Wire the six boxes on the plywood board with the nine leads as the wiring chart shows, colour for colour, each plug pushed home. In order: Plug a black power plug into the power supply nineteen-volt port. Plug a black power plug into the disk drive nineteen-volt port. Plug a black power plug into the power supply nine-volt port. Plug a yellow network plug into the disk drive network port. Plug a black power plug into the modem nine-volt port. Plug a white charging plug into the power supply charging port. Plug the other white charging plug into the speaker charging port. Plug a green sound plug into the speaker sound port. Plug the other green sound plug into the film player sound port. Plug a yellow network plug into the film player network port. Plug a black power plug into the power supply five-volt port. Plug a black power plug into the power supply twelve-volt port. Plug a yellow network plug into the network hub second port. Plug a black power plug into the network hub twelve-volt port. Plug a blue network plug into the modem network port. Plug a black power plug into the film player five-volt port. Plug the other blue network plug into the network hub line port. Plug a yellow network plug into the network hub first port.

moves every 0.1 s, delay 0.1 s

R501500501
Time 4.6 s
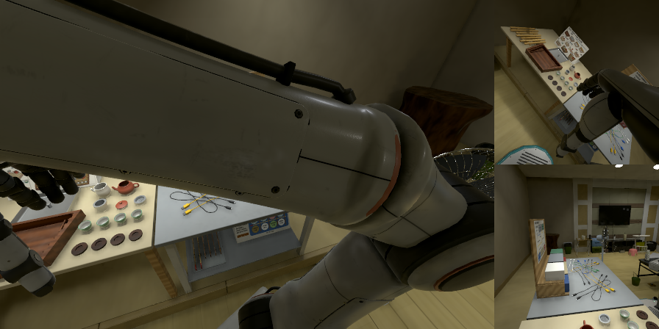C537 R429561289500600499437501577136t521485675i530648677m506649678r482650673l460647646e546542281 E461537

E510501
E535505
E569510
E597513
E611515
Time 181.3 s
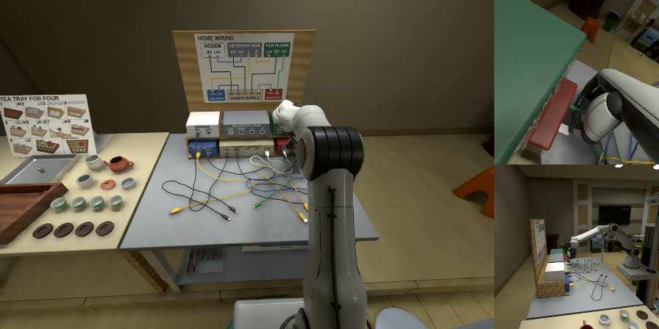C542 R559656438483597517599516505000t523552654i526580656m509564589r486561580l468559573e539558322 E498542

R499499506t503513494i503487493
R499498507
R500499506
R500499504
hold
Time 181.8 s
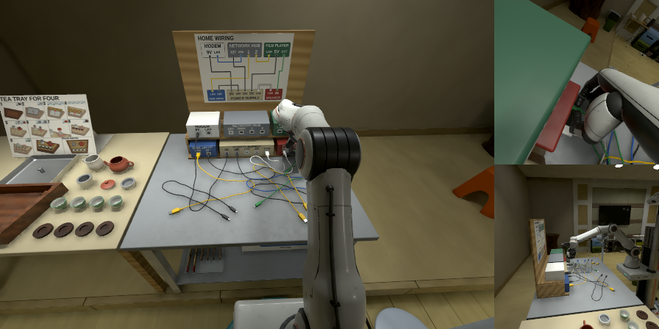C542 R559656440483597517599516505000t522553653i527579656m509564589r486561580l468559573e539560323 E498542

hold
R499499501
R499500499t504510496i501490495
Rt501503499i500496499
R499499501t499500500i500501500
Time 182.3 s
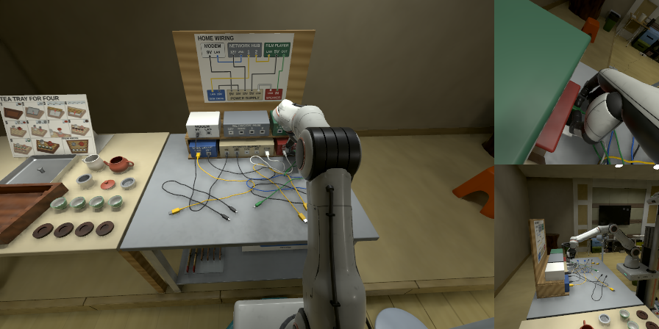C542 R559656440483597518599516505000t522553654i527580656m509564589r486561580l468559573e539559323 E498542

Rt499499500
R500499500t500498499i500501499
Ri500501499
Rt501498500
Ri500501500
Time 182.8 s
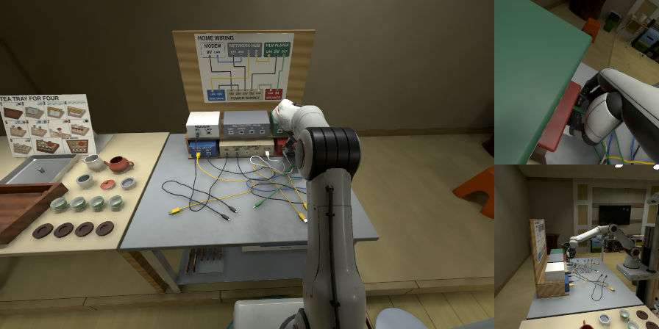C542 R559656440483597517599516505002t521550653i527582656m509564589r486561580l468559573e539560323 E498542

hold
R500497499t501501500i500501500m500499503r500499502l500499502
R500491496t501500500i499501500m500499508r500500505l500500504
R500485492t502500501i499501501m500497510r500497508l501499505
R501484481m500499510r500499504l502496506
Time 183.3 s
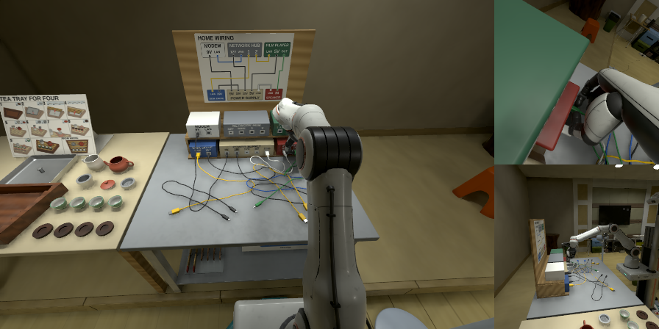C542 R559653439483597518599516505002t523549654i526584656m509562597r486560585l468559576e539558321 E498542

R501485472499499500500t501497501i499503501m500500508r500496506l502496505
R502488470500494500500t501497500i499503500m500500503r500497505l501499505
R502491472500488499500m500500503l500501504
R502494474500484499500r500500503l500500502
R500494477501483499500r500501502l500499502
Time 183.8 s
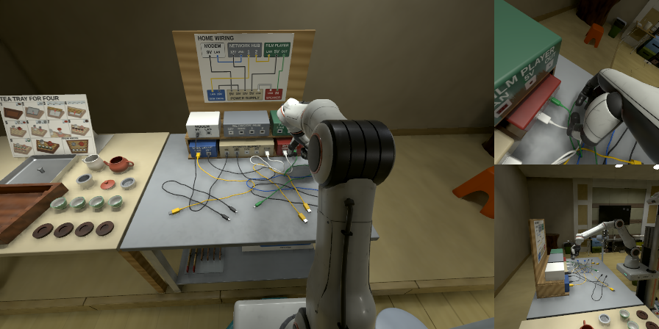C542 R559648426482597516597515518007t524546654i525587657m509561604r486556592l469556583e539548309 E498542

R499494478501482499500
R498494478501482499500
R497494478502482500500
R495495478502482500500
R494495479501482500500
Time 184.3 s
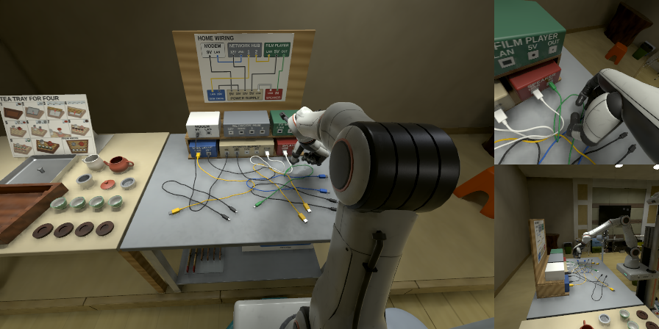C542 R558645413479597512584512553007t524546654i525587657m509561605r486557594l469555585e541538289 E498542

R491496480501482500500
R490496480502482500500
R489496481502482500500
R488496482501482501500
R487497483501482501500
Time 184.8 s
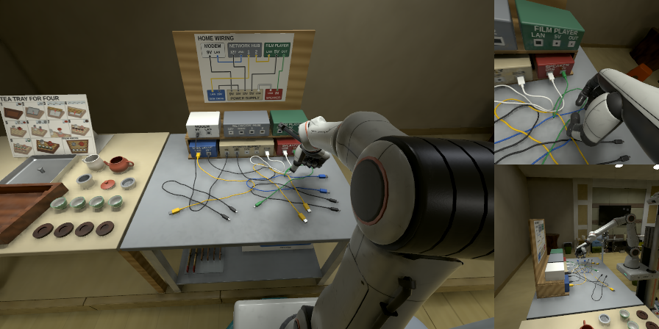C542 R552643404477597507563509577007t524546654i525587657m509561605r486557594l469555585e541535278 E498542

R486498484502482501500
R485498484502482501500
R484498484501482501500
R484498485501482501500
R483498486501482502500
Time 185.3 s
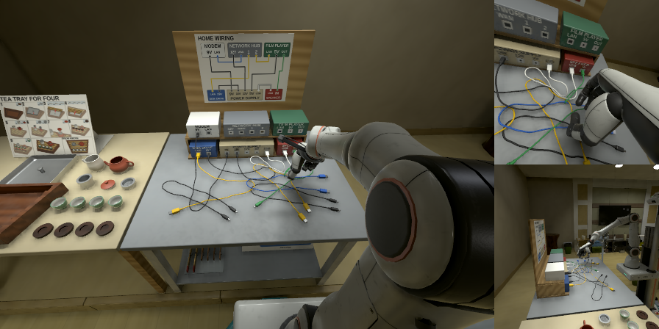C542 R544642394475597501530506595007t524546654i525587657m509561605r486557594l469555585e541534268 E498542

R483498487501482502500
R482498488501481502500
R482498488501482503500
R482499487500482503500
R482499487500481503500
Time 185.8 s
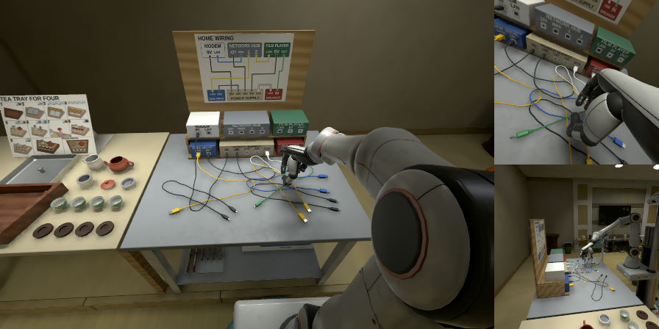C542 R534642387474597495496504600007t524546654i525587657m509561605r486557594l469555585e541534266 E498542

R481500487500481503500
R482501488501482503500
R482503488501482503500
R482505488500481503500
R484509489499481503500
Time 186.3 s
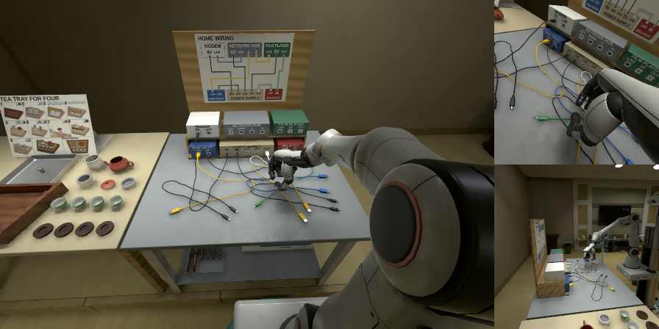C542 R526643380475596489466502594007t524546654i525587657m509561605r486557594l469555585e541534268 E498542

R486514491499482503500
R490518494500482504500
R494518496500483503500
R498511498499490502500
hold
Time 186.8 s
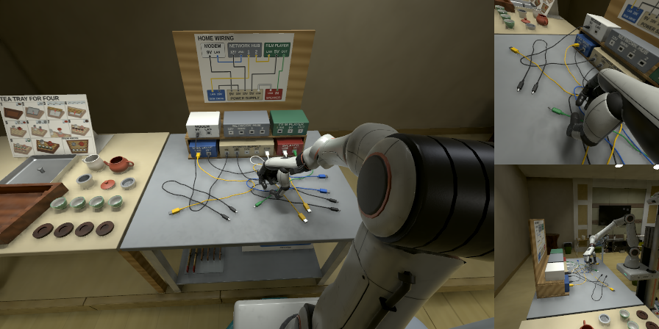C542 R520651376477595481437500578007t524546654i525587657m509561605r486557594l469555585e543535279 E498542

hold
R494504494
R487510490500502500500
R484514488500503500500
R485515488500503500500
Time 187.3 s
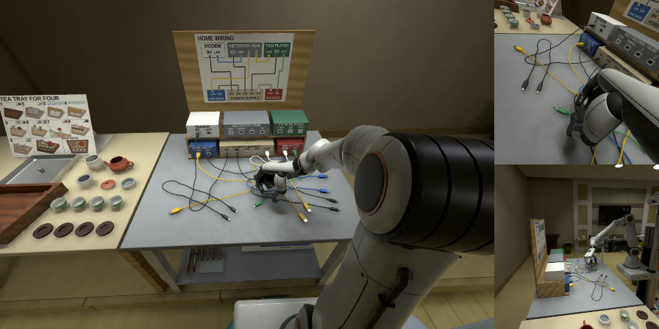C542 R516655373476595481438500579007t524546654i525587657m509561605r486557594l469555585e543536280 E498542

R488516490
R493515494501502501500
R497513497
R500510499500500500500
R500505500
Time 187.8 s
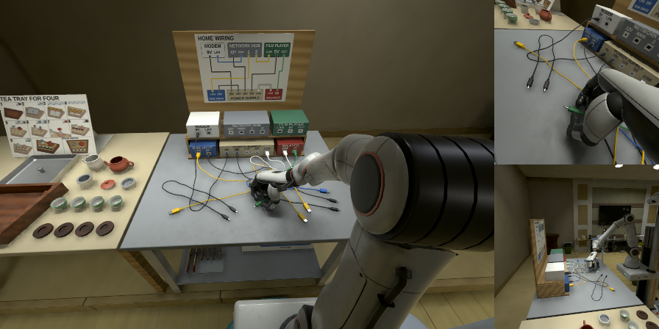C542 R512662371475595482441500580007t524546654i525587657m509561605r486557594l469555585e542536281 E498542

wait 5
R500500499
hold
hold
hold
hold
Rt500503500i500497500
Rt500505500i500495500
hold
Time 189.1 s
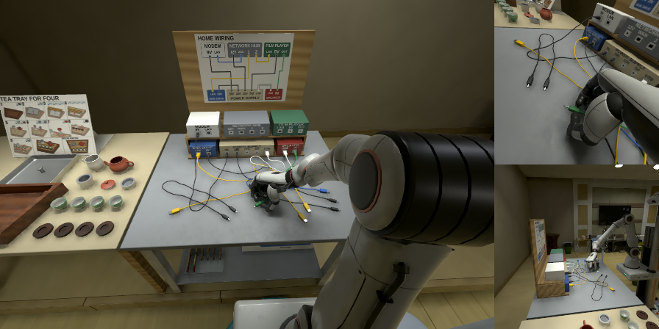C542 R512663371475595481440500580005t524547654i525586657m509561605r486557594l469555585e542536282 E498542

Rt500503500i501495500
Rt500502500i501495500
Rt500498500i500498500
Rt500500499i500499499l501501499
Rt500503498i500497498m500500496r500501496l501501497
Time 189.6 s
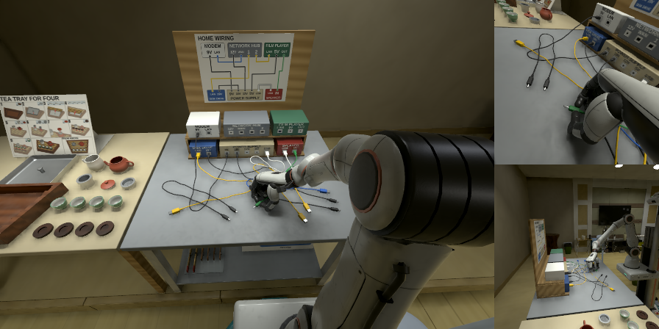C542 R512663371475595481440500580000t524549654i526581657m509561605r486557594l469555585e542536282 E498542

R501494499t501506497i501495497m500499495r500500496l501501496
R501487500500501500500t501505498m500500495r500500496l501501496
R501479500500505500500t500503499i500497499m500500495r500500496l501501496
R502475500500510500500t500503500m500500495r500500496
R505474501500514500500m500500496r500501496l500501497
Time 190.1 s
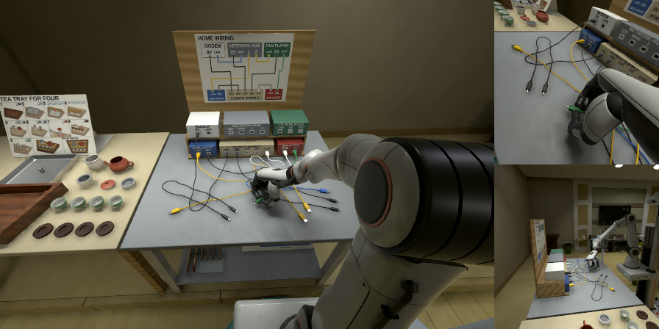C542 R512657371474595483445500583000t525551653i526580656m509561598r486557588l470557579e542535277 E498542

R508474503500517500500t501504499i501496498m500500496r500501496l500501497
R511476506500518500500m500501496r500501496l500501497
R513478508501518500500t501505498i501495497m500501496r499501496l500501497
R517481510501518499500t501506498i501494497l500501497
R519485511500518499500t501506497m500502498r499502498
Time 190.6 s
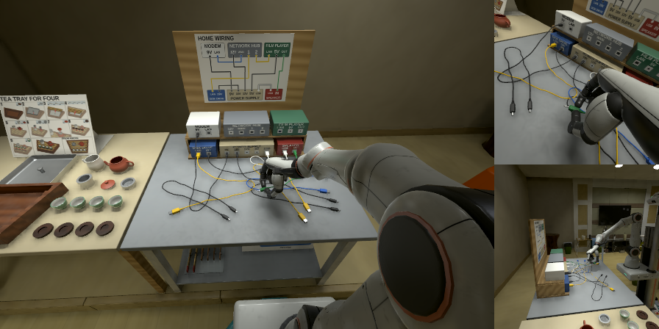C542 R518644375469595493478500597000t525551654i526580656m510562591r486558581l469559574e539533259 E498542

R521489513500519499500m500502498
R522492514500519499500t501507498i501493497r500502499
R522493515500518499500r500502499
R523494515501518499500
R523494514501519499500
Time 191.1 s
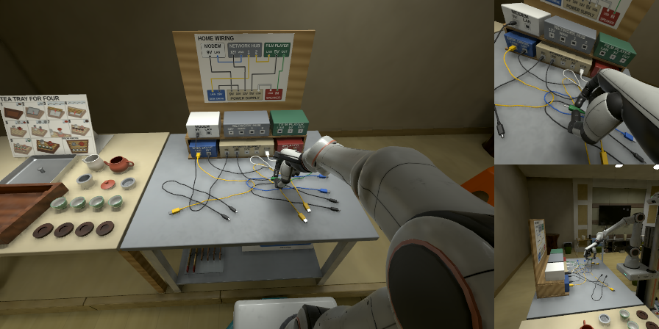C542 R530639383468595504513500599000t525552654i526580657m510564589r486561580l469559572e539533256 E498542

R522494514500519499500
R521495514500518499500
R520496514500517498500
R520495513500517498500
R519495513500516499500
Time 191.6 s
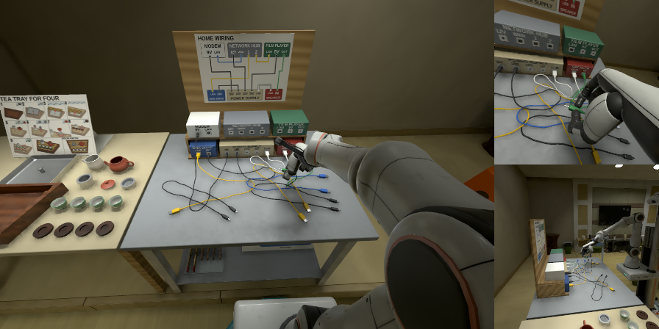C542 R540637391471595513542501591000t525552654i526580657m510564589r486561580l469559572e539533257 E498542

R520495514500517499500
R521496515500518498500
R521495515500518498500
R521495517500519499500
R519495518500519499500
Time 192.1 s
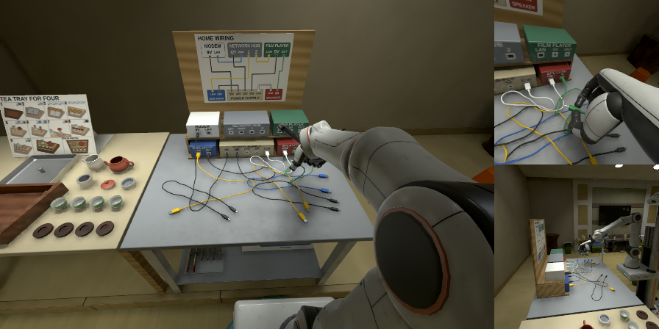C542 R551634399476595521570501572000t525552654i526580657m510564589r486561580l469559572e540533263 E498542

R517496519500519498500
R516496521500519498500
R514497522500518499500
R513497523500518499500
R511498525500519499500
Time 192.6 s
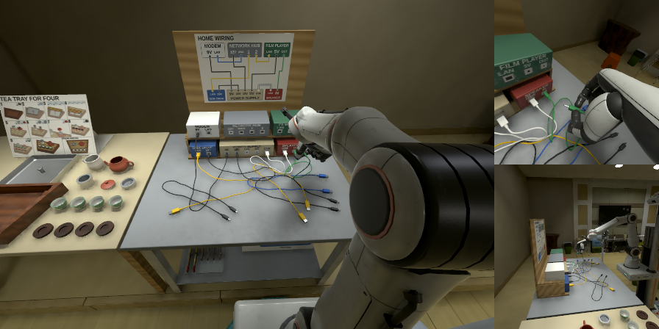C542 R561632412486595529592501540000t525552654i526580657m510564589r486561580l469559572e540535279 E498542

R508498526500519499500
R507499526500519499500
R505499526500518499500
R503499527500518499500
R501499525500515499500
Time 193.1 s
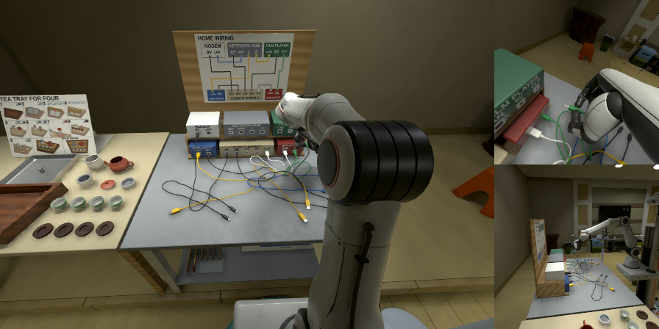C542 R565631426498595531600500506000t525552654i526580657m510564589r486561580l469559572e538543300 E498542

R500500522500509500500
R500500514500503500500
hold
hold
Rt500503498i501495498
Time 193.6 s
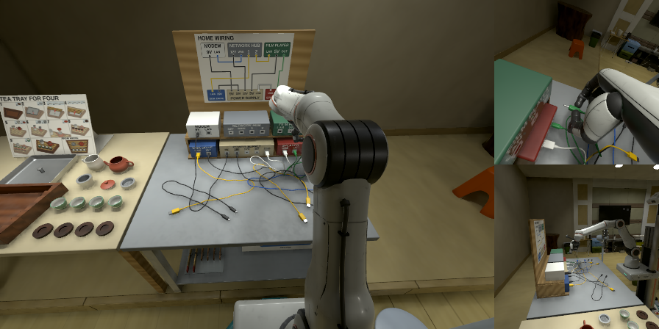C542 R565631433500595531600500497000t525552654i526580657m510564589r486561580l469559572e537548309 E498542

Rt500502499i501497499m500500501
R501499500m500499502r500500501l501500501
R500498505499500500500r500499502l501499502
R500498511498500500500m500499502
R499499516498499500500
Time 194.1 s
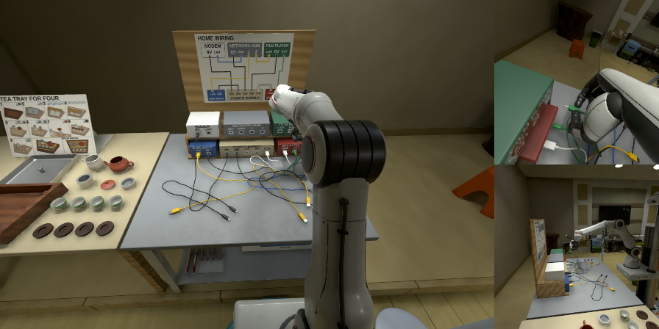C542 R565630435500595530600500498000t525551654i526580657m510563591r486560581l469559574e537548310 E498542

R500499517498499500500t500504499i500496498
R500498515498499500500t500504498i500495497m500501499r500501499l500501499
R500498511t501505498i501494497m500501498r499501498
R500499508t501506498
R500499506t501505498m500500498l500500499
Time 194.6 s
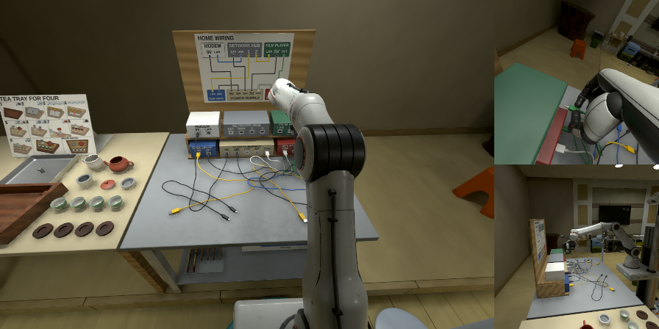C542 R564630442500596526600500499000t525551654i526580657m510564590r486561581l469559573e537555318 E498542

R500499504500500500500t500503499i500497499
R500498503m500500501l501500500
Rr500500501l501499501
R500499500m500499503
hold
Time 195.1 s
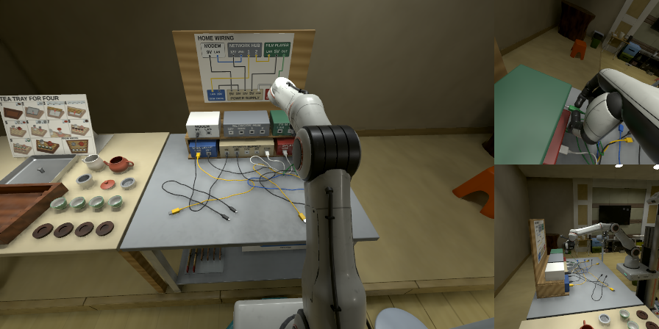C542 R564630444500597526600500499000t525551654i526580657m510563591r485560581l469558574e537557320 E498542

hold
Rt501504498i501495497r500500501l501500501
R500499500t501506497i501494496m500501499r500500499l501501500
Ri501493496m500501498l500501499
R500499501r500501498
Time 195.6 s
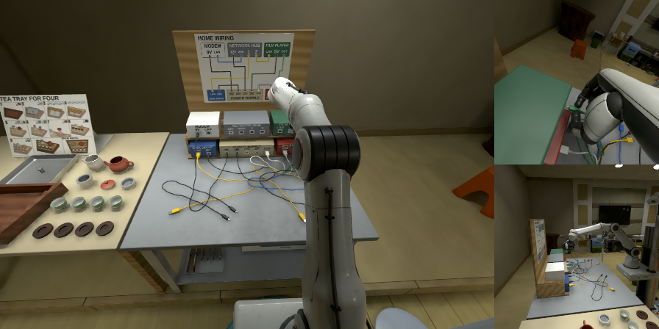C542 R564630445500596526600500499000t525552654i526580656m510563591r486560581l469559574e537557320 E498542

R500499502t501506498m500500498l500500499
R500499503t501507498i501493497
R500499503t501508497i501491496
R500499504t502510496i502490495
R500499504t502511495i502489494
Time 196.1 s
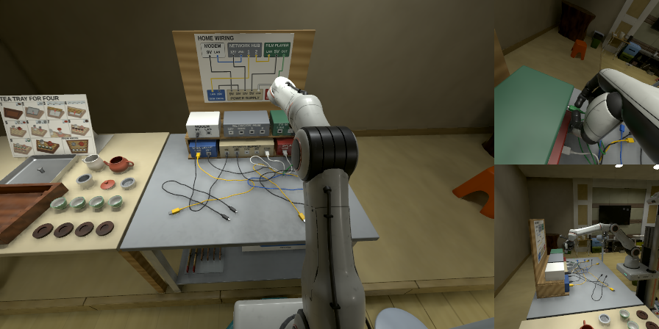C542 R564630446500596526600500499000t524552654i526580657m510564589r486561580l468559573e536559322 E498542

R499499504t502512494i502487493
R499500504t503514494i503486493
R500500505
R500499505
R499499505t504513494
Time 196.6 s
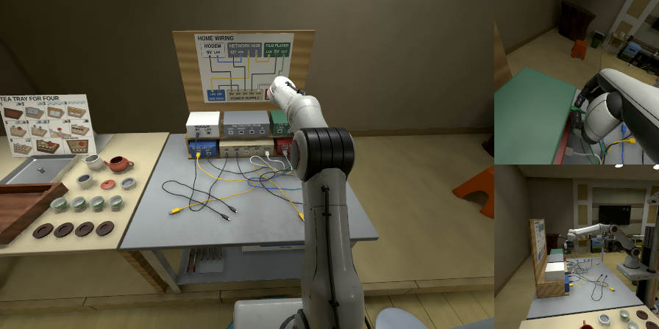C542 R564630448500596527600500499000t523553654i527580657m510564589r486561580l468559573e536560324 E498542

R499499504
R500499502
hold
hold
R500499499
hold
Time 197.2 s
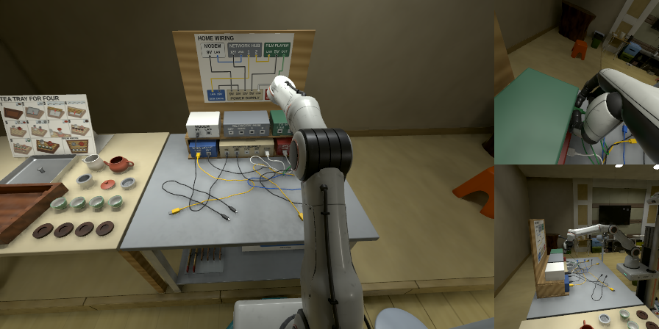C542 R564630449500596526600500499000t523553654i527580657m510564589r486561580l468559573e536561325 E498542

hold
hold
R500499499
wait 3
Rt504512495
R500499500t502506498i501493497
R500500501t499500500i500500501
Rt500499500i500501500
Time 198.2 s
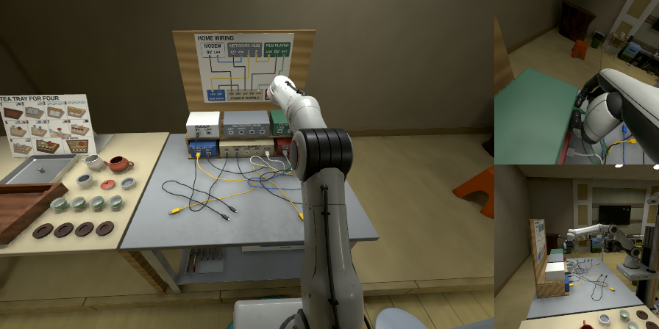C542 R564630449500596526600500499000t523552654i527580658m510564589r486561580l468559573e536561325 E498542

R500500501t501498500i500502500
Rt501498500i500502499
R500500499t501497499i500503499
Rt500496500i499505499m500499507r500498505l500500503
Rt500498500m499499508r500499506l500499505
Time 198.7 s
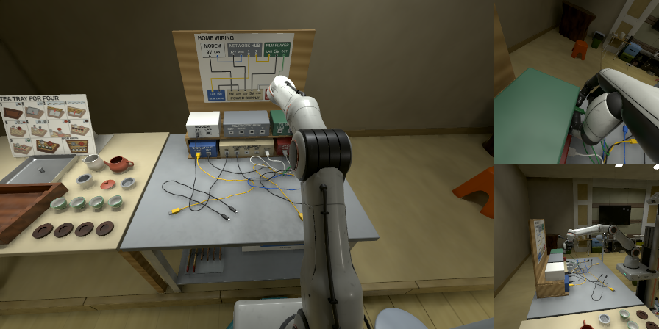C542 R563630449500596526600500499004t524549654i527584657m510563589r486561580l468559573e536562325 E498542

Rt500499501i498502500m499500508r500495507l501498505
Ri499500500m499500508r500496506l502497507
Rm500499508r500498505l501498506
Rm500500503r500500503l501498504
R501500497501500500500m500500503r500501502l500500503
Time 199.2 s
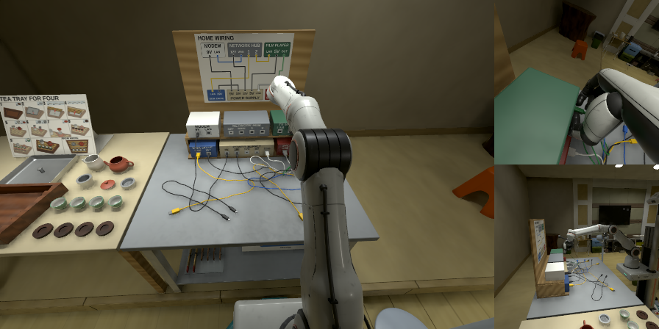C542 R563630449500596526600500499006t524547655i525587657m509562603r486556591l469555583e536562325 E498542

R501500494502499500500r500501502l501500502
R501500492503499500500r500501502
R502500491504499500500
R501501493r500500501
R501500496
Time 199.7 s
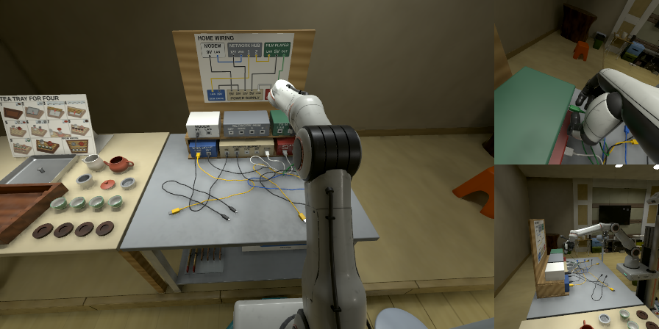C542 R564631446500595531600500501006t524547655i525587657m509562605r486557593l470556585e537556319 E498542

hold
hold
R500499499t500505500i500495500
hold
Ri500495500
Rt501498500i501494500
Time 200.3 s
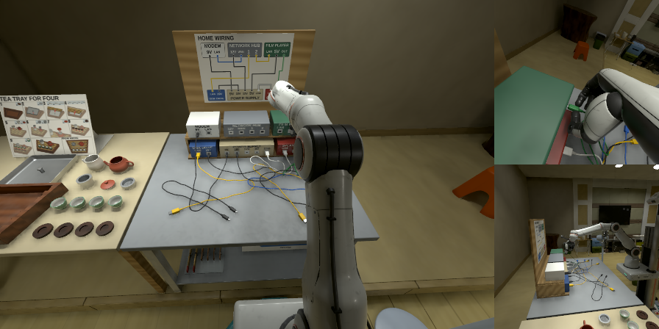C542 R564631446500595531600500501000t524551655i525583657m509562605r486557593l470555585e537556319 E498542

hold
Rt500499499i500499499
Rt500504499i500498498m500500499r500500499l500500499
Rt501507498i501495497m500500496r500500496l500500496
Rt501508497i501493497m500500495l501500496
Ri501494497m500500495r500500496l501501496
